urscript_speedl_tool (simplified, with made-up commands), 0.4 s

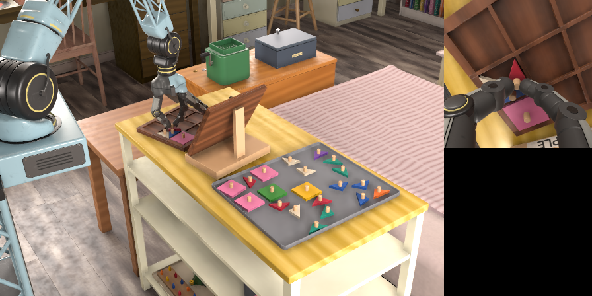R -204 930 1759, 1 100 0, 95 -1 32, 6, tips 0 -17 177, 30 126 156, 0 12 180, -30 126 156. Base. Camera 983, -2 51 86, 100 4 0

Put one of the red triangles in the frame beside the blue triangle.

speedl(in_tool([-0.002, 0.006, 0.016, 0.00, 0.00, 0.00]), a=5)
rq_move(255)
set_thumb([0.000, 0.000, 0.000])
set_index([0.000, 0.000, 0.000])
set_middle([0.000, 0.000, 0.000])
set_ring([0.000, 0.000, 0.000])
set_base([0.000, 0.000, 0.000])
